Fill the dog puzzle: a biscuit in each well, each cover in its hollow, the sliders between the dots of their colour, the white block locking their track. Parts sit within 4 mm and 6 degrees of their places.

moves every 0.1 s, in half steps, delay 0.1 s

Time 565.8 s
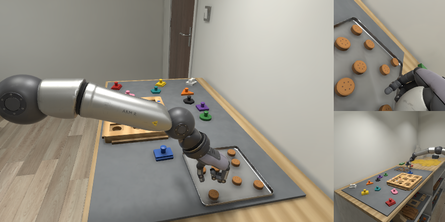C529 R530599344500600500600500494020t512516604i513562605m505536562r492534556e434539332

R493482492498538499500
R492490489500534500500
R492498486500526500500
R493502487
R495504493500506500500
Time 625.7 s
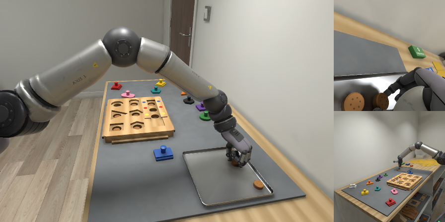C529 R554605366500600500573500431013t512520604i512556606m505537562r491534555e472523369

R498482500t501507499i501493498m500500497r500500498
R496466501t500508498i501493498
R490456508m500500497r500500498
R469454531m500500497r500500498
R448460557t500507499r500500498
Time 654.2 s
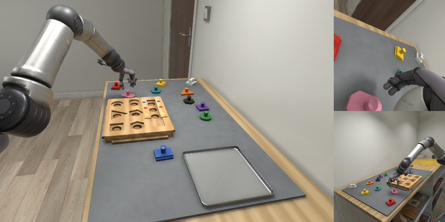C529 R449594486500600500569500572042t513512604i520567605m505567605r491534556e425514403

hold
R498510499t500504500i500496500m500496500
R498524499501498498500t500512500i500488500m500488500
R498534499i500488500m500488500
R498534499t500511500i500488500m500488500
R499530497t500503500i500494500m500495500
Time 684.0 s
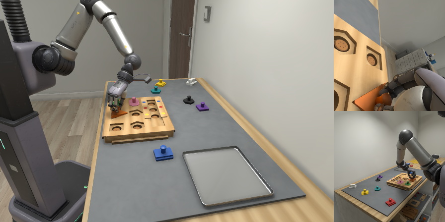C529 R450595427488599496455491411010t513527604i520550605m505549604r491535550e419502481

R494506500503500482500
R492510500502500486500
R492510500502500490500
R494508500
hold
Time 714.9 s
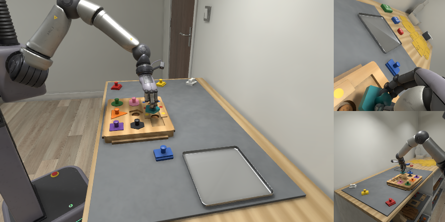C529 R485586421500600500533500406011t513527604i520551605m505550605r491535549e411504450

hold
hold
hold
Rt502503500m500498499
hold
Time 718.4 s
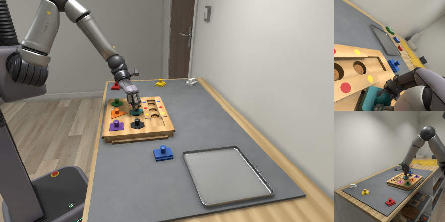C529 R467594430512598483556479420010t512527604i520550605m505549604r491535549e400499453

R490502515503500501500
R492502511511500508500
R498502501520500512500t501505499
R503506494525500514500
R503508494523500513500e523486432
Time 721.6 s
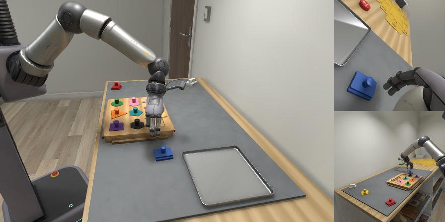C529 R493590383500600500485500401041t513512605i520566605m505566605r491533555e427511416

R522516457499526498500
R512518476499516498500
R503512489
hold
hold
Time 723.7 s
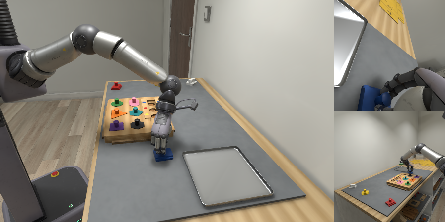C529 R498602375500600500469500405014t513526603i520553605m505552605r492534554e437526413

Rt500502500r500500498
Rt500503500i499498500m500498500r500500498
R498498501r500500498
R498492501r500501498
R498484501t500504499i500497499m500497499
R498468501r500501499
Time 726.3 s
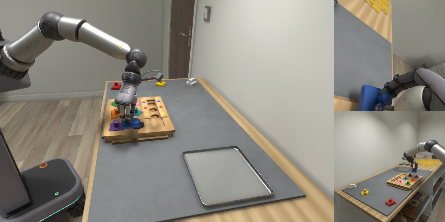C529 R468585395500600500470500405010t513527604i520551605m506550605r491535550e404520430

Rt501505499i500498500
R502500499
hold
hold
hold
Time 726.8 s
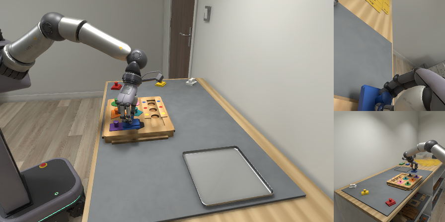C529 R469586394500600500470500405010t513528604i520552605m506550605r491535550e404520431

hold
R502498504500494500500
R504496507502484499500
R507496510504474498500
R507498510505464497500
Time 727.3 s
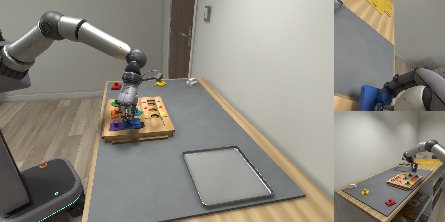C529 R469586395500600501475501403010t513528604i520552605m506550605r491535550e403519431

R510498511505460497500
R514498513505458497500
R517496516505458497500
R521496518505458497500
R524496524505458497500
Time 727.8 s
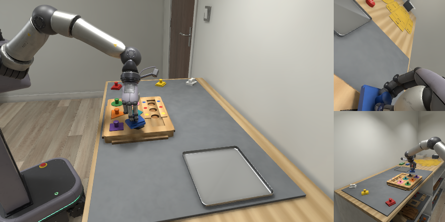C529 R473586397501600505506505400010t513528604i520552605m506550605r491535550e400515429

R527498526506458499500e494502476
R530498527506456499500
R532498526506456499500
R533496528506458499500
R534496530506458499500
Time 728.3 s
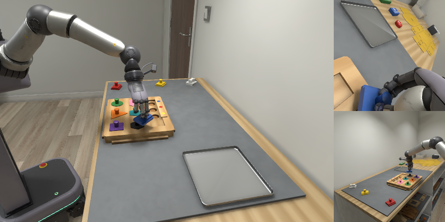C529 R479586403499600510538509408010t513528604i520552605m506550605r491535550e398515425

R534498530507458501500
R533498528507458501500
R530498527505458502500
R527500526505458502500
R524504524505458502500
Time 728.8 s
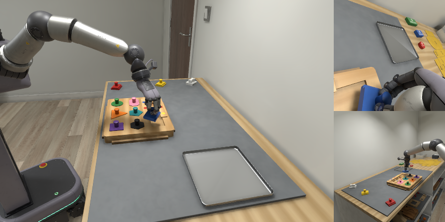C529 R487585409494599514565514425010t513528604i520552605m506550605r491535550e400519421

R521508518505458502500
R515512512505456502500
R509514509506458503500
R505514506505460504500
R503512505504464503500
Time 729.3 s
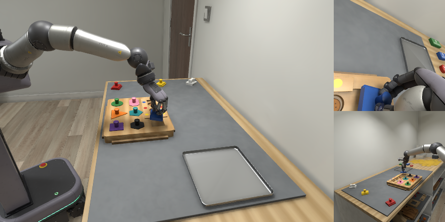C529 R491588413487598515585519451010t513528604i520552605m506550605r491535550e402525415

R502514504503474501500i499497499m500499500
R499514503503484501500
hold
hold
hold
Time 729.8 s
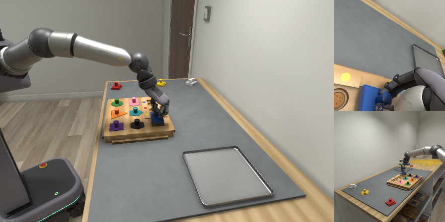C529 R491591413483598514592521466010t513528604i520552605m506550605r491535550e402530412

hold
R498498501498500501500
R498500501
R498504501498500496500
R496510502499500494500e494502488
R496512502
R496510502
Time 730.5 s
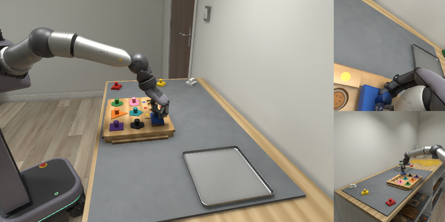C529 R491592413485598513592519465010t513528604i520552605m506550605r491535550e402530412

R504506498
R506502495498500496500
R504502498491500491500
R496504502484500482500
R490506507479500477500
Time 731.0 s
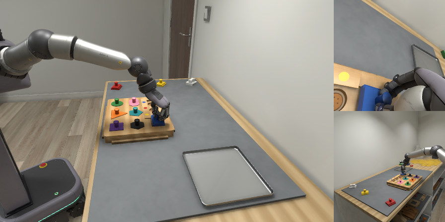C529 R492594413487598512592516465010t513528604i520551605m506550605r491535550e402530411

R489512508480500479500
R490512507485500485500
R490512507491500491500
hold
R495502503
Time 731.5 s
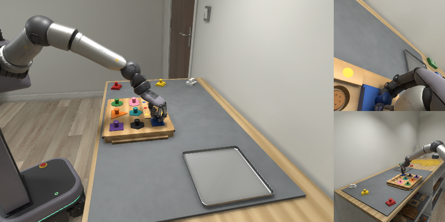C529 R491596414501600499593499464010t513528604i520551605m506550605r491535550e400521417

hold
hold
R496500513
R494500528499500498500
R487500552e501482531
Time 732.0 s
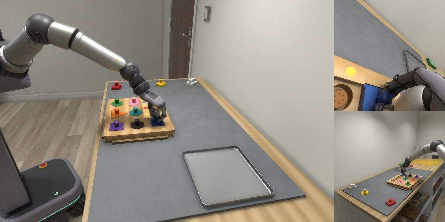C529 R490597415501600499593498464010t513528604i520552605m506550605r491535550e400521418

R482500573
R478500593
R477500602
R476500610
R474500611
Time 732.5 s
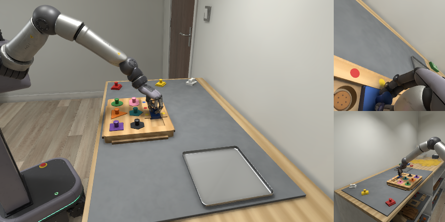C529 R487597432502600498593497464010t513528604i520552605m506550605r491535550e400515430

R477500602e497486563
R479498590
R483498570
R487500552
R492500536
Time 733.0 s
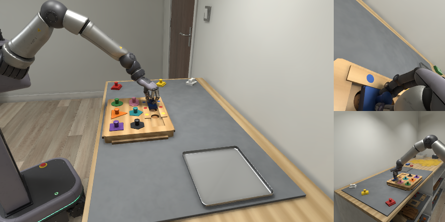C529 R482597452502600498593497464010t513528604i520552605m506550605r491535550e399511444

R494500523
R495498512
R497498506
hold
hold
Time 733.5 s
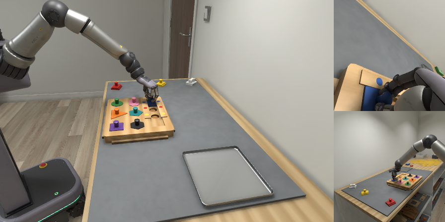C529 R481597456502600498593497464010t513528604i520552605m506550605r491535550e398511447

Rt500502500i500498500
Rt500501500i501500500m500499500
R498496501t500499500i500502500m500502500
R498494501t500497500i500503500m500503500
R498488501t500496500i499504500m500505500
R498482501t500492500i500508500m500509500r500500501
R494470505t500487500i500512500m500513500r500499503
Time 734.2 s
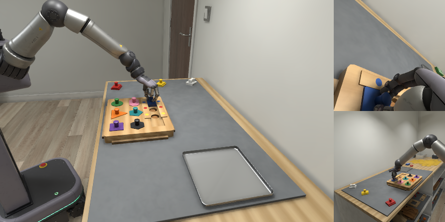C529 R481596456502600498593497464018t513525604i520556606m506554606r491535550e398511447

R487462514500502500500r500499504
R466464538500506500500r500499504
R440476563500510500500
R422486584500514500500e455470560
R415494592501518502500r500500501
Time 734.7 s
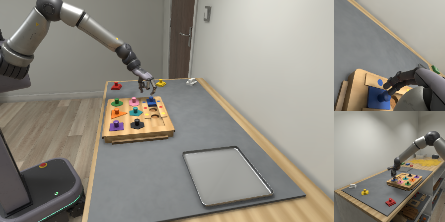C529 R475590464502600498592497461041t513513604i520567606m506566606r491534555e393506450

R412498596501522502500
R411500594501522502500
R410500595501522502500
R411498596501522502500e455496557
R412498596501522502500e458500554
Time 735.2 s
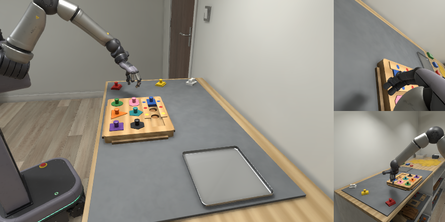C529 R455589485501600499584498446041t513512604i520567606m506566606r491534555e382502466

R412500596501522502500e460504553
R412500596501522502500e460508553
R413502593501522502500e462512552
R420508585501518502500e467516549
R432514572503516501500e475518543
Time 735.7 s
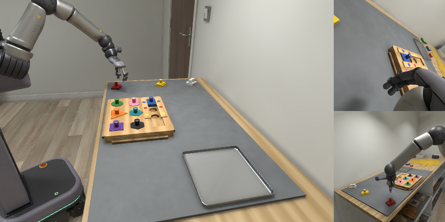C529 R436590506500600499574499433041t513512604i520567606m506566606r491534555e372503478

R452520550e487518532
R471524531500506500500e503516519
R487518514
hold
hold
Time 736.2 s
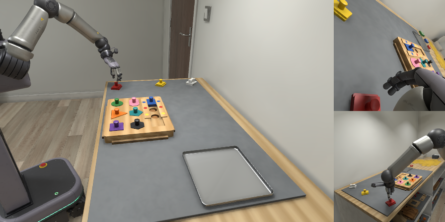C529 R428594515500600499569499428041t513512604i520567606m506566606r491534555e370507485

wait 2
R500498500
R499504498t500509500i500491500m500491500
R498514496t500512500i500488500m500487500
R497524495t500512500i500487500m500487500
R498528496t500509500i500493500m500494500
R496528497t500503500i500495500m500496500
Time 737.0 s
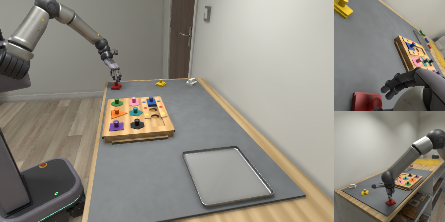C529 R428596514500600499570500428020t513523605i520556606m506555606r491534555e370508486

R497526499502500499500t500503500
R499522498t500503499i499497499m499497499
R499516498t501506498i499496498m499497498r500500498
hold
Rt500505498i500497499m500497499r500500497
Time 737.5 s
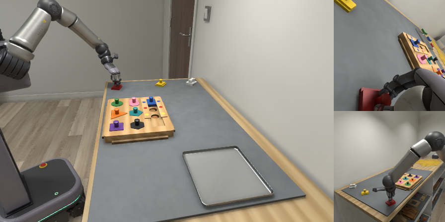C529 R428602514500600500570500428011t513526604i520550605m505551605r491534555e371510488

Rt500504499i500497500
Rt499503500r500500498
R498498501r500501498
R498492501m500499500
R498480501t500505499
R500466500
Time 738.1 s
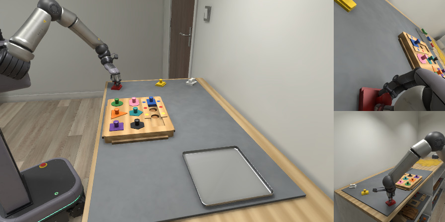C529 R428602514500600500570500428010t512527604i520550605m505550605r491535551e371510488

R500456500t500504499
R497454499t500502499i499498499
R497462499i499499500r500500501e499484480
Rt501501500m500499500e502490487
R500490500t501504499i500498499
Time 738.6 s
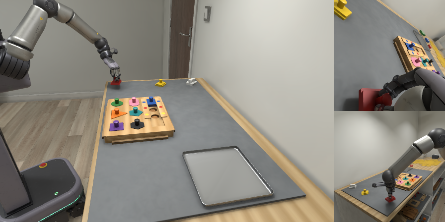C529 R428594514500600500570500428011t512526604i520550605m505550605r491535551e369506484

Rt501505499i500497499m500498499
Rr500500499
hold
hold
Rt500504499
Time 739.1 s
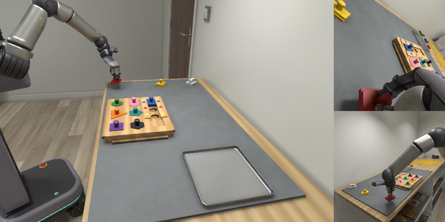C529 R428593514500600500570500428010t512527604i520550605m505550605r491535551e370506484

R499500498
hold
Rm500498500
R497498499
Rr500500501
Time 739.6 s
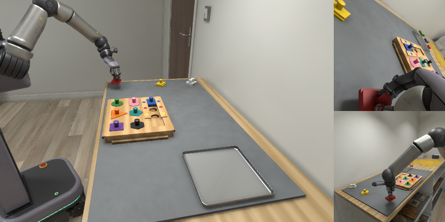C529 R428593513500600500570500428010t512527604i520550605m505550605r491535550e370506484

Rt500503499
R498496501t500502499m500499499
R499482498t500502500i499498500r500499501
R504466491501498502500
R517456468t501505499i499498499m500498499
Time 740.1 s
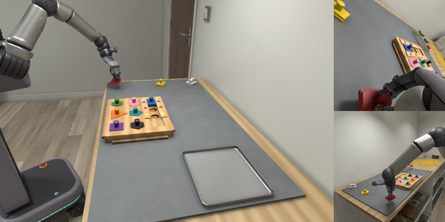C529 R428591513500600500570500428011t512526604i520549606m505550605r491534552e369505483

R533456442504496503500t501504499
R551468417504494503500m500499500
R563484401504492503500t500502500e531476430
R568496392504492503500i500498500
R567500391504494503500
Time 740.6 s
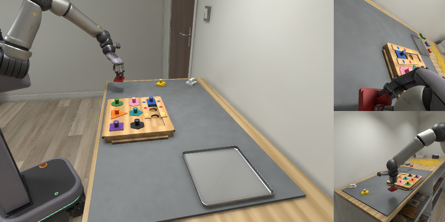C529 R438585498498600503573503431011t512526605i520550605m505550606r491534552e372499473

R567498391504494503500r500500501
R567498391504492503500t500502499i500499499e540498425
R568498392504492503500e542504421
R568498392504492503500r500500501
R568498392502494504500
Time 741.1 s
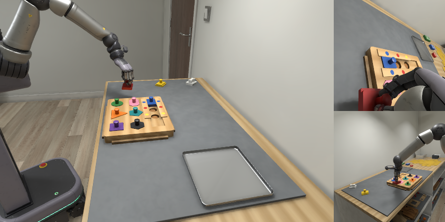C529 R453585474495600506576508436011t512526605i520550605m505550606r491534553e381498456

R567498391502494504500t501504499i499498500
R567498391502494504500t501505499m500498499r500500499e539526419
R567498391504492503500t501506499i499497500r500501498
R568498392504492503500t500505499
R568500392504492503500t500503499
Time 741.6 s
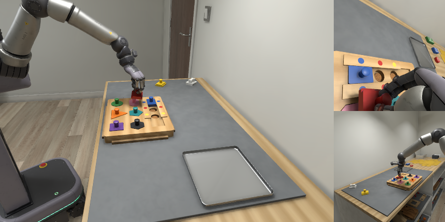C529 R468585449491599508579512440010t513527604i520550606m505550605r491535552e389503438

R568500392502494504500i500498499
R568498392502494504500t500502500m500499500e535560430
R568498392502492504500t500502500r500499501
R567500395504492503500
R555512410503494501500t500502499
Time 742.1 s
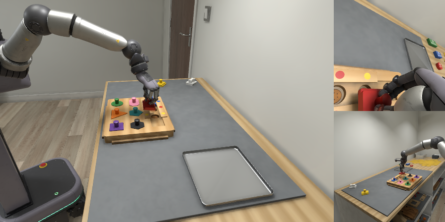C529 R484585425487599510582516445011t512526605i520549606m505550606r491534552e397514423

R541524431503496501500r500500501
R523530458500496500500
R510528481i500499500r500500501
R502518495
hold
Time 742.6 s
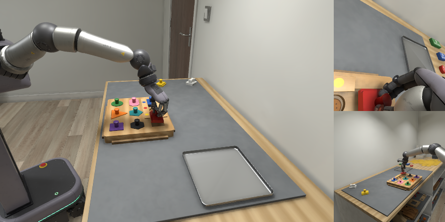C529 R491590413486598511584518448011t512526604i520550606m505550606r491534554e403527418

hold
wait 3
R499496503t501501500
hold
hold
R497498504r500500501
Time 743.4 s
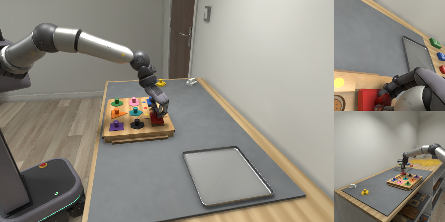C529 R491591413486598511584517448011t513526604i520549606m505550606r491534554e404527418

Rt500502500
hold
hold
R498504501502498499500
R500510500504498498500
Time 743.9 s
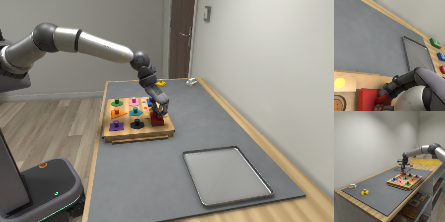C529 R491591414486598511584517448011t513526605i520549606m505550606r491534555e404527418

R500512500
R500510500
R501506497
R504502495499500498500
R503502496491500491500
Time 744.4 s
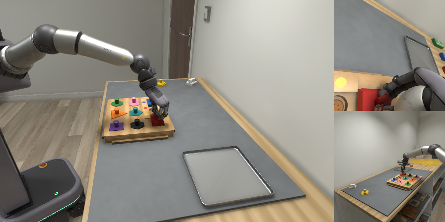C529 R492593413487598512584518449011t513526605i520550606m505550606r491534555e404528417

R497504504484500483500
R491506509479500477500e486458521
R489510508480500479500
R489512508485500485500
R490514507491500491500
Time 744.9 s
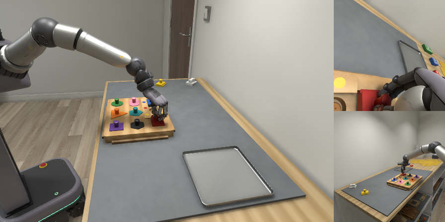C529 R492595414498600501585502448011t513525605i520549606m505549606r491534555e402522420

R492510506
R495504503
hold
hold
R497500511
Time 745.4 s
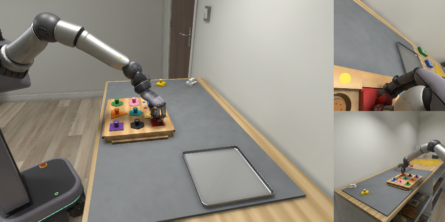C529 R491597414502600497585497448011t513526605i520549606m505549606r491534555e402520424

R494500523
R490498546
R484498565
R480498583
R478498591
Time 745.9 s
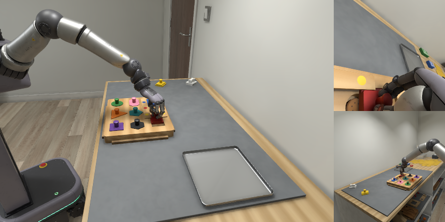C529 R489597422502600497585497448011t513526605i520549606m505550606r491534555e402518429

R480498587
R483498575
R485498558e496492531
R488498542e495494521
R492498529499500498500e498498513
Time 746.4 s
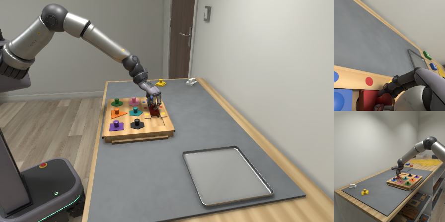C529 R486597439502600497585497448011t513526605i520549606m505550606r491534555e401514441

R495498521e498498510
R496496513e498498505
Re498500501
hold
hold
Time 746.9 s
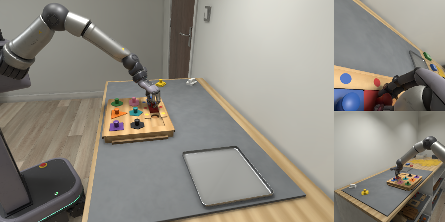C529 R485597442503600497585496448011t513526605i520549606m505550606r491534555e400514443

hold
Rt500501500
R498496501i500499500
Rt500499500i500501500m500501500
R498494501t500498500i500502500m500503500
R498488501t500496500i500504500m500504500
R498480501t500495500i500505500m500505500
R496472502500502500500t500489500i500513500m500512500
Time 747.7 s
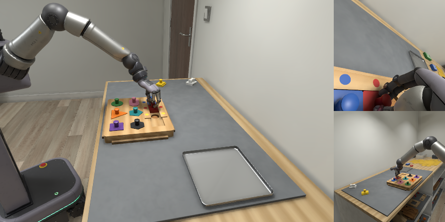C529 R485596443503600497585496448016t512524605i520551606m505552606r491534555e400513443

R495468503500506500500t500490499i500514499m500513499r500500501
R489470513500518500500
R483476523501530502500i499504500
R476484533503538501500m500501500
R471490540503544501500
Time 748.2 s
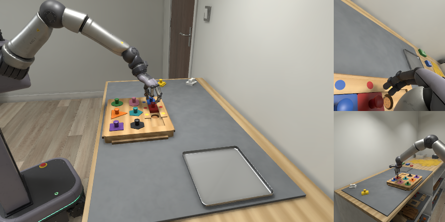C529 R484590444502600497580497440041t512513604i520566605m505566605r491534555e398511444

R467494544503546501500
R466496547501546502500
R466498547501546502500
R467498544501546502500
R470500538503546501500e506516533
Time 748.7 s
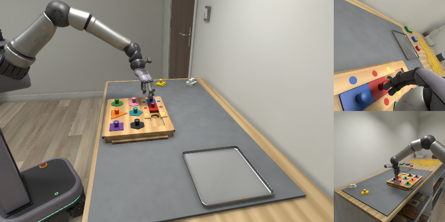C529 R477589454501600498555498417041t512512604i520566606m505566605r491534555e397512456

R475498534503544501500e509518527
R480498526502544499500e511520521
R483498523502540499500e509522522
R483498520502530499500
R484498517500518500500
